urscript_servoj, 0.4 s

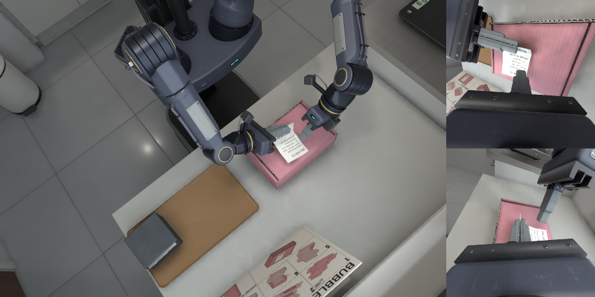R joints -17 48 -26 99 81 64 15, 520 -13 116, 16 89 -42, 93 0 36, 0. L joints 15 63 51 67 -33 67 29, 577 17 120, -8 -54 -84, -1 84 -54, 0. Torso joints 480. Base. Camera 821 -305 1051, -37 12 -92, 61 78 -14
servoj([-0.2907, 0.8413, -0.4574, 1.7298, 1.4173, 1.1177, 0.2687]) # right
rq_move(254) # right
servoj([0.2671, 1.0910, 0.8949, 1.1764, -0.5799, 1.1780, 0.5142]) # left
rq_move(255) # left
set_torso([0.480])
set_base([0.000, 0.000, 0.0000])

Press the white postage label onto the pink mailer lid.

servoj([-0.2805, 0.8368, -0.4605, 1.7356, 1.4132, 1.1230, 0.2626]) # right
servoj([0.2234, 1.1101, 0.8820, 1.1546, -0.5819, 1.1668, 0.5353]) # left
set_base([0.000, 0.000, 0.0001])
